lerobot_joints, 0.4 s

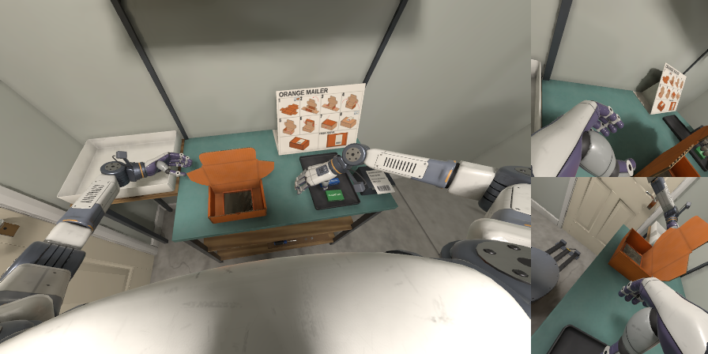R joints 48 65 -79 102 103 -46 -69, 428 -244 942, 4 0 -100, 4 100 0, 91, tips 15 -7 124, 21 99 125, 4 99 125, -12 100 122, -28 99 105. L joints 32 41 -36 57 126 -62 -16, 578 244 990, -26 -89 -38, -96 25 9, 50, tips 15 -14 124, 21 -79 126, 4 -80 125, -12 -80 122, -28 -82 109. Torso joints 870. Base. Head -9 57. Camera 119 -10 1568, 53 -8 -84, -15 -99 0
{"right_j1.pos": 48.4, "right_j2.pos": 64.6, "right_j3.pos": -78.7, "right_j4.pos": 101.8, "right_j5.pos": 102.7, "right_j6.pos": -46.0, "right_j7.pos": -69.1, "right_grip.pos": 95, "right_thumb_x.pos": 14.9, "right_thumb_y.pos": -7.0, "right_thumb_z.pos": 124.4, "right_index_x.pos": 21.3, "right_index_y.pos": 99.3, "right_index_z.pos": 125.4, "right_middle_x.pos": 3.8, "right_middle_y.pos": 99.0, "right_middle_z.pos": 125.1, "right_ring_x.pos": -12.3, "right_ring_y.pos": 100.1, "right_ring_z.pos": 121.5, "right_little_x.pos": -27.5, "right_little_y.pos": 98.9, "right_little_z.pos": 105.2, "left_j1.pos": 31.7, "left_j2.pos": 40.8, "left_j3.pos": -35.6, "left_j4.pos": 57.4, "left_j5.pos": 125.9, "left_j6.pos": -62.2, "left_j7.pos": -16.1, "left_grip.pos": 52, "left_thumb_x.pos": 15.0, "left_thumb_y.pos": -14.3, "left_thumb_z.pos": 124.4, "left_index_x.pos": 20.9, "left_index_y.pos": -79.1, "left_index_z.pos": 125.6, "left_middle_x.pos": 3.9, "left_middle_y.pos": -79.8, "left_middle_z.pos": 125.5, "left_ring_x.pos": -12.1, "left_ring_y.pos": -80.1, "left_ring_z.pos": 121.8, "left_little_x.pos": -27.6, "left_little_y.pos": -81.6, "left_little_z.pos": 109.1, "t1.pos": 870.4, "forward.pos": 0.0, "left.pos": 0.0, "turn_left.pos": 0.0, "pan.pos": -8.6, "tilt.pos": 57.3}

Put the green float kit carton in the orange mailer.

{"right_j1.pos": 44.0, "right_j2.pos": 70.9, "right_j3.pos": -74.6, "right_j4.pos": 91.1, "right_j5.pos": 116.6, "right_j6.pos": -52.9, "right_j7.pos": -88.4, "right_grip.pos": 94, "right_thumb_x.pos": 14.8, "right_thumb_y.pos": -6.1, "right_thumb_z.pos": 124.6, "right_index_x.pos": 21.3, "right_index_y.pos": 98.5, "right_index_z.pos": 125.5, "right_middle_x.pos": 3.8, "right_middle_y.pos": 99.2, "right_middle_z.pos": 125.1, "right_ring_x.pos": -12.3, "right_ring_y.pos": 100.1, "right_ring_z.pos": 121.5, "right_little_x.pos": -28.2, "right_little_y.pos": 99.3, "right_little_z.pos": 104.4, "left_j1.pos": 31.8, "left_j2.pos": 40.8, "left_j3.pos": -35.7, "left_j4.pos": 57.2, "left_j5.pos": 125.9, "left_j6.pos": -62.3, "left_j7.pos": -16.2, "left_grip.pos": 52, "left_thumb_x.pos": 15.1, "left_thumb_y.pos": -13.9, "left_thumb_z.pos": 124.5, "left_index_x.pos": 20.9, "left_index_y.pos": -78.9, "left_index_z.pos": 125.7, "left_middle_x.pos": 3.8, "left_middle_y.pos": -79.1, "left_middle_z.pos": 125.5, "left_ring_x.pos": -12.1, "left_ring_y.pos": -79.9, "left_ring_z.pos": 121.7, "left_little_x.pos": -27.5, "left_little_y.pos": -81.7, "left_little_z.pos": 109.0, "t1.pos": 871.1, "forward.pos": 0.0, "left.pos": -0.1, "turn_left.pos": 0.0, "pan.pos": -8.6, "tilt.pos": 57.3}
